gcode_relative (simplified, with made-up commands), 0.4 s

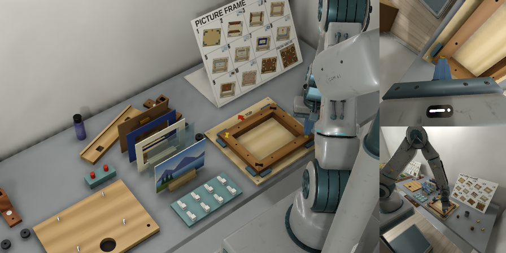R 361 -281 53, 0 0 -100, 69 72 0, 0. Base. Camera -302 643 1224, 55 -40 -73, -58 -81 0

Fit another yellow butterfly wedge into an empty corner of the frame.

G91 G1 X-0.1 Y0.1 Z-18.5 A0.0 B0.0 C0.0 S0.2
